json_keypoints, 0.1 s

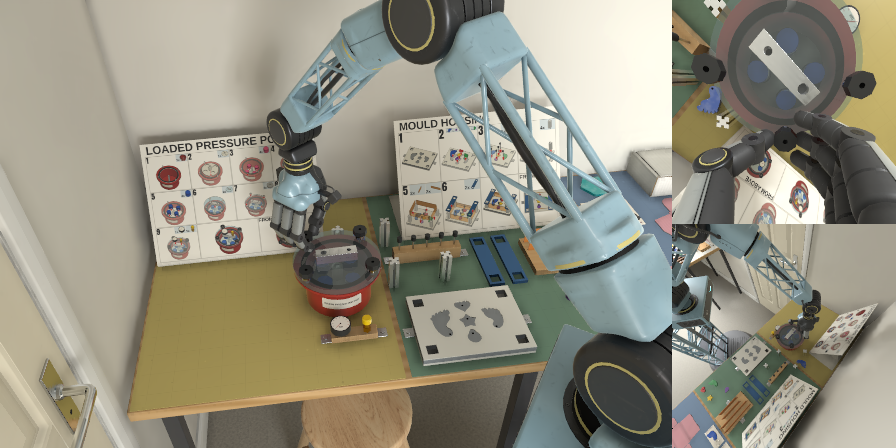R 747 -240 142, -1 0 -100, 13 99 0, 26, tips 0 -24 176, 30 21 178, 0 25 179, -30 20 178. Camera 137 536 974, 43 -64 -64, -85 -53 -4
{"arm": {"points": [748.2, -240.3, 261.6, 743.8, -262.8, 141.6, 749.9, -217.2, 141.6], "thumb": [0.0, -24.5, 175.7], "index": [30.3, 20.9, 177.7], "middle": [0.0, 24.9, 179.0], "ring": [-30.3, 20.4, 178.2]}}

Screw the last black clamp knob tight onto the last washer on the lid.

{"arm": {"points": [747.0, -240.2, 261.4, 739.3, -254.5, 141.5, 753.0, -226.5, 141.3], "thumb": [0.0, -18.5, 171.7], "index": [30.3, 20.9, 175.7], "middle": [0.0, 19.9, 176.0], "ring": [-30.3, 19.4, 176.2]}}
